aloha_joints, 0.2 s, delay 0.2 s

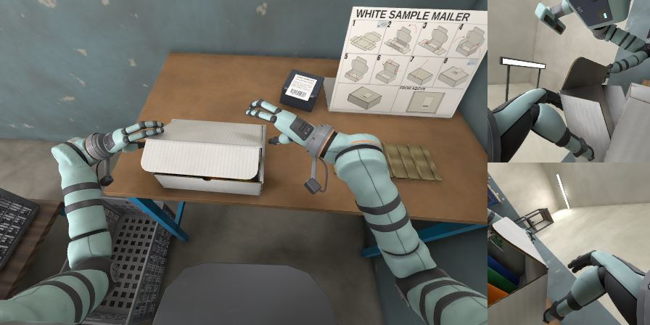R joints 21 23 -17 129 65 -50 -9, 452 -26 987, 50 58 -64, 29 58 76, 77, tips 13 -6 105, 17 84 105, 3 85 105. L joints 20 13 28 93 150 -114 -54, 455 227 939, 43 -83 -34, 18 45 -87, 79, tips 13 5 105, 18 -88 105, 4 -84 106. Torso joints 226. Base. Head 2 50. Camera 143 4 1335, 53 2 -85, 3 -100 0
[0.348, 0.219, 0.490, 1.620, 2.619, -1.982, -0.944, 0.97, 0.013, 0.005, 0.105, 0.018, -0.088, 0.105, 0.004, -0.084, 0.106, 0.363, 0.407, -0.305, 2.243, 1.133, -0.864, -0.151, 0.96, 0.013, -0.006, 0.105, 0.017, 0.084, 0.105, 0.003, 0.085, 0.105, 0.226, 0.000, 0.000, 0.000, 0.030, 0.870]

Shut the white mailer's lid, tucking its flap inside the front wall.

[0.349, 0.218, 0.489, 1.619, 2.617, -1.980, -0.944, 0.97, 0.013, 0.006, 0.105, 0.018, -0.085, 0.106, 0.004, -0.084, 0.106, 0.409, 0.376, -0.298, 2.265, 1.065, -0.997, 0.011, 0.96, 0.013, -0.005, 0.105, 0.017, 0.084, 0.105, 0.003, 0.084, 0.105, 0.226, 0.000, 0.000, 0.000, 0.029, 0.870]
